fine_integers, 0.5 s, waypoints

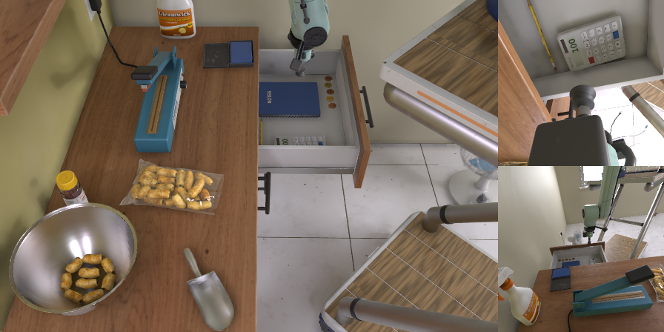R 683 22 651, 6 -5 -100, -70 -71 -1, 40. Camera 81 766 1406, 48 -45 -76, -69 -72 -1
68323,2201,65101,28809,-11873,1134,4000

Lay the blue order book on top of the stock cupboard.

77690,-5745,57877,30276,-6204,1605,4000
